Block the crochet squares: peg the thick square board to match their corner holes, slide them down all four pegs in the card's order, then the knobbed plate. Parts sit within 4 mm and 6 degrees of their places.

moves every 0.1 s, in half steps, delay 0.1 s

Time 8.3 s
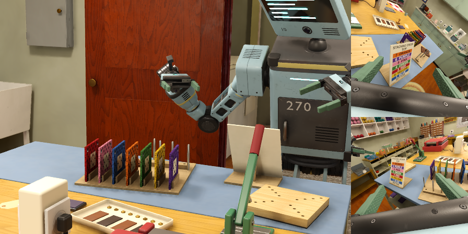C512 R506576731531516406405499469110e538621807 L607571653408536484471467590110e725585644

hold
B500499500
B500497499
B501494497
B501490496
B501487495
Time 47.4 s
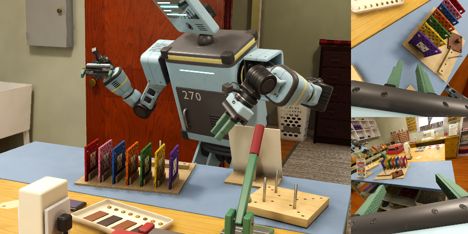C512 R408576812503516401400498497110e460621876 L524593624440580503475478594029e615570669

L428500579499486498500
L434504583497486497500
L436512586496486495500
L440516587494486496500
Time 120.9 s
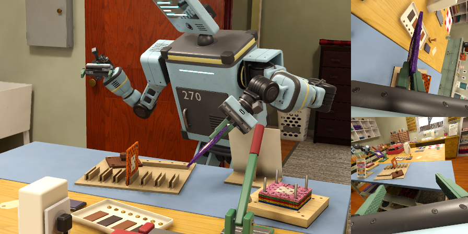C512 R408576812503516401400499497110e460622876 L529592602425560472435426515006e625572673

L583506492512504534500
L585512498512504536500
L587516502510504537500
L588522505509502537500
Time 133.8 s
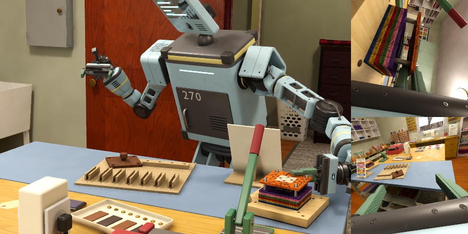C512 R408576812503516401400499497110e460622876 L584617598402500478500400500021e631590682

hold
hold
hold
L515498520
L532494541
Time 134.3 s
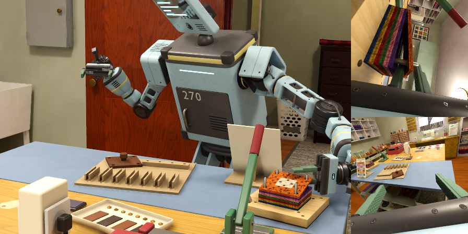C512 R408576812503516401400499497110e460622876 L585617599402500478500400500022e634589683

L542472552
L534448551498502501533
L493432525491508499500
L448430493481516497500
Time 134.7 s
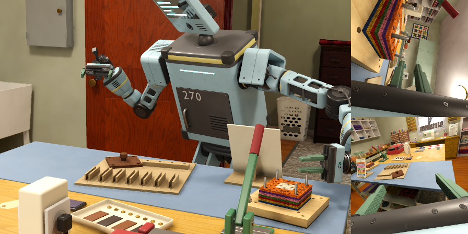C512 R409576812503516401400498497110e460622876 L590607609402500480500400503037e645577690

L419436475474522495500
L408446475474522493500
L402452486473520492500
L398454498471518486500
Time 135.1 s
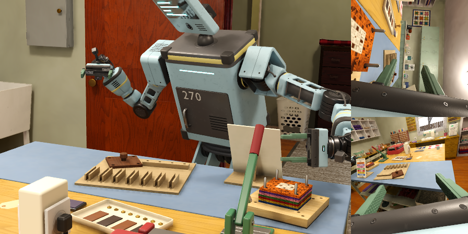C512 R408576812503516401400499497110e460622876 L571595604400502496497403523055e636582683

L398460509472514483500
L398464520473514481500
L400470530472512479500e485482484
L401472538473512476500e488478487
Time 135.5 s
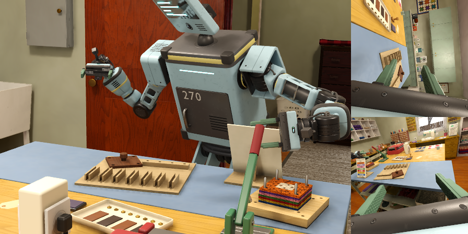C512 R408576812503516401400498497110e460621876 L549587608401516504487411543055e631580678

L404478545475512476500e487480488
L404484551475512476500
L406488555475510476500
L407494559477510475500
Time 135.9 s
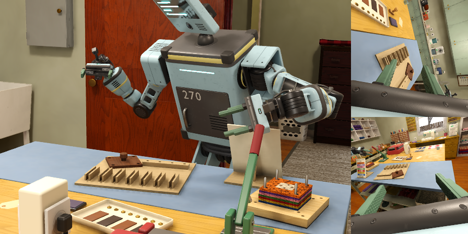C512 R408576812503516401400499497110e461621876 L528583619407535507476424561055e627576675

L411496562477512475500
L412502566477512475500
L415508567479512474500
L415512569480514476500
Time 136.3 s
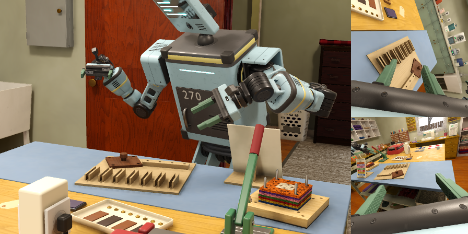C512 R408576812503516401400499497110e461621876 L509583634415553508470441575055e618574670

L418516570480514478500
L419522571480514478500
L421526571479516480500e429486479
L423530572479516480500
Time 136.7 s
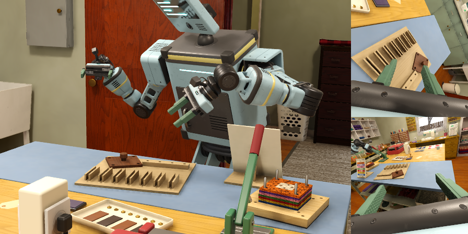C512 R408576812503516401400499497110e461621876 L492588649426567507470458586055e604572665

L424534574480518482500
L426540573481518484500
L427544570480518487500
L431548569480520489500
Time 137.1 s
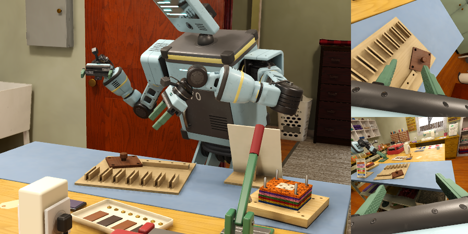C512 R408576812503516401400499497110e461621876 L476596664435576505478475594055e586572663

L433554570481520490500
L433558570480520493500
L434560567478520494500e423510512
L437560562481520495500e424510515
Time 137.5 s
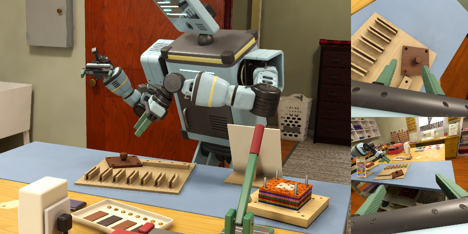C512 R408576812503516401400499497110e461621876 L461608679441581502491491599055e569575665

L447550551483518496500
L462536539488514498500
L482520520
L496508506498502501500
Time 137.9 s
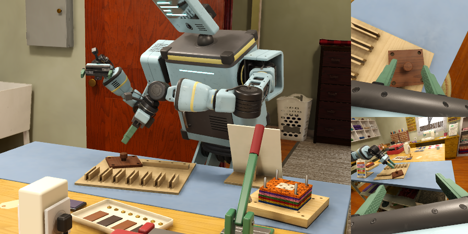C512 R408576812503516401400499497110e460622876 L453617688443582501501500600055e559577668

hold
hold
L494518500
L489536500
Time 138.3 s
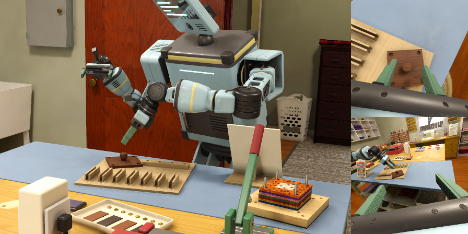C512 R408576812503516401400498497110e460622876 L452618688442582501501500600055e559578669

L489552500
L492554501
L496554501
L500542500
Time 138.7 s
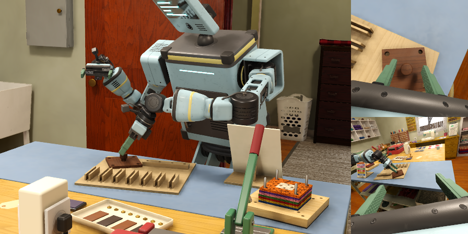C512 R408576812503516401400499497110e460622876 L450629688443582501501500600055e557584670

L500524500
hold
hold
L501500502500500500460
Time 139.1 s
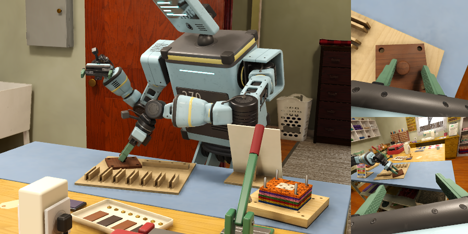C512 R408576812503516401400499497110e460622876 L451632688443582501501500600055e557585671

L501500502500500500460
L501500502500500500460
L500500500500500500468
hold
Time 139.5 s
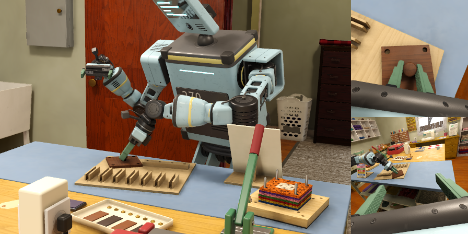C512 R408576812503516401400499497110e460622876 L451632688443582501501500600026e557585671

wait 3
L500476500
L502450499
L509424490500498500500e506454489
L521414477502494499500
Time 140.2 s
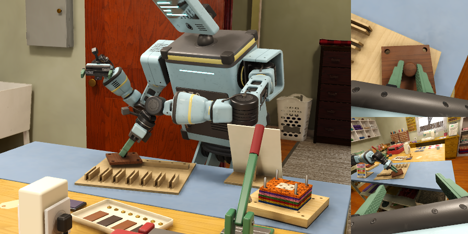C512 R408576812503516401400499497110e460621876 L451626688443582501501500600026e558580669

L540426456504490499500
L562454439506488498500
L574468427504486500500
L577476424504486500500
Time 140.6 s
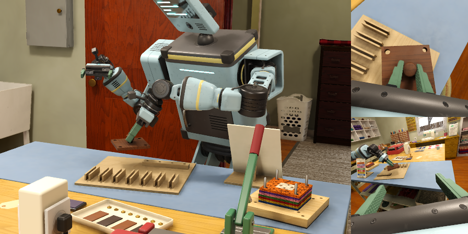C512 R408576812503516401400499497110e461621876 L461612677443582498493497600026e570574665

L577480424504486499500
L578482426504484499500
L578482426502484499500e576484495
L580484425502486499500e575484500
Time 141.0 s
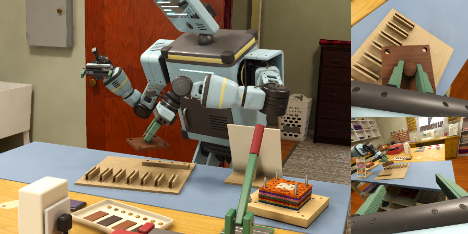C512 R408576812503516401400499497110e461621876 L478607661444582494482495598026e587572663

L580484427502486499500e571488504
L580484427502484499500e566490508
L580488427502484499500e565492511
L583488428502484499500e561492512
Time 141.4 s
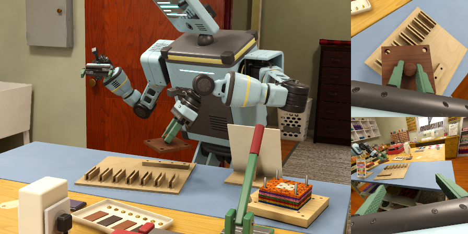C512 R408576812503516401400498497110e460621876 L495604645445583489471494596026e602570665

L584490430500484500500e560492515
L584490430499484498500
L585492431499486498500
L587494433497486499500
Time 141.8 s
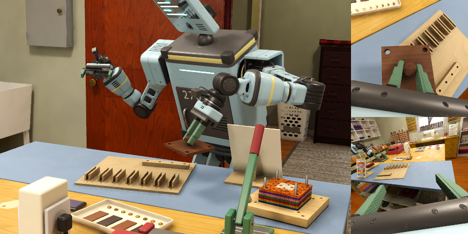C512 R408576812503516401400498497110e461621876 L513602630447583483460493592026e614568668

L590494436498484501500
L591494437498484501500
L591496437497484499500
L592498439497486499500
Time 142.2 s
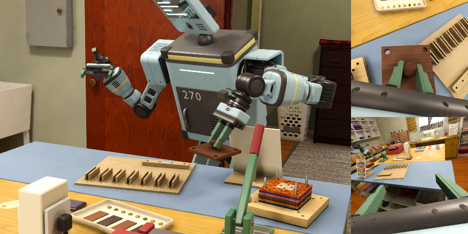C512 R408576812503516401400499497110e461621876 L532601615449583476451495587026e624568672

L593500443497486499500
L596500444495484498500
L598502448495484498500
L598504450495486498500
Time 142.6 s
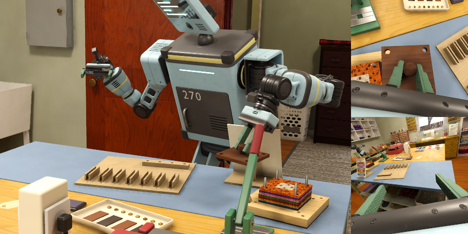C512 R408576812503516401400499497110e461621876 L552601603453582468441497581026e631567676

L596510450497488499500
L591516453497488499500e518494512
L570524461497492499500e509498505
L548524470e503498503
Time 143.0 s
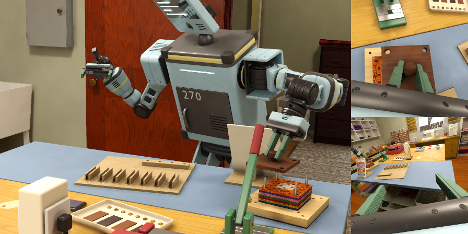C512 R408576812503516401400499497110e461621876 L572604592457582462434500575026e635566679

L522518485e500500500
L507504495e500502500
L500498500
hold
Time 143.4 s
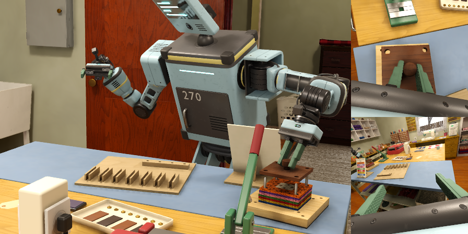C512 R408576812503516401400499497110e460622876 L576606589457582462434500575026e635566679

hold
hold
L501510504
L504520505
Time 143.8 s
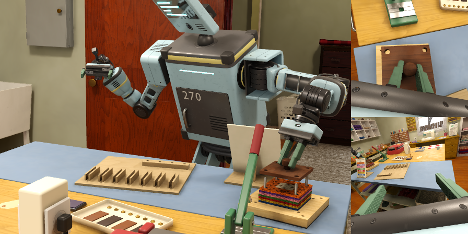C512 R408576812503516401400498497110e460622876 L577607590457582462434500575026e635567679

L503524503
L503524501
L501526502
L500526500
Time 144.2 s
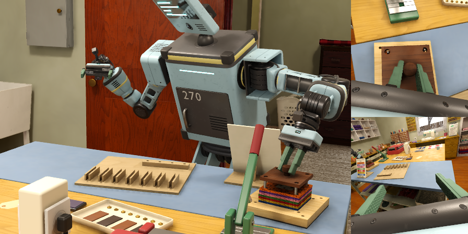C512 R408576812503516401400499497110e460622876 L577613590457582462434500575026e635568680

L500526500
L500524500
L500514500
hold
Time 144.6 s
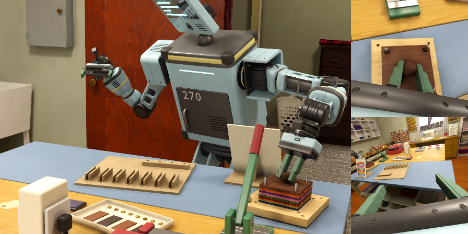C512 R408576812503516401400499497110e460622876 L577617590457582462434500575026e635569680

hold
L500502500500498500520
hold
hold
hold
